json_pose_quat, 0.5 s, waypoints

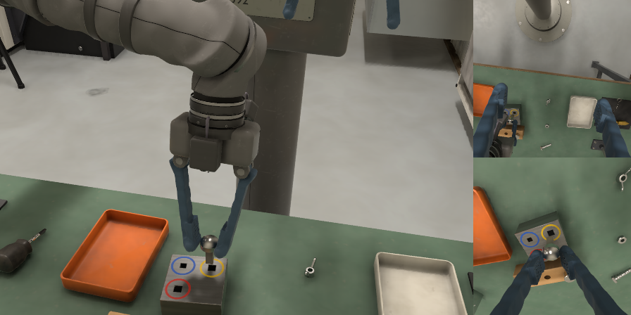R 551 30 101, 26 0 -97, 0 100 0, 23. L 307 146 332, 0 0 -100, -3 100 0, 124. Camera 958 172 538, -79 -21 -58, -26 96 1
{"right": {"position": [0.551, 0.030, 0.101], "rotation": [0.129, 0.000, 0.992, -0.001], "gripper": 0.023}, "left": {"position": [0.307, 0.146, 0.332], "rotation": [0.000, 0.014, -1.000, 0.001], "gripper": 0.124}}

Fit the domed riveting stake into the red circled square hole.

{"right": {"position": [0.588, 0.005, 0.102], "gripper": 0.000}}
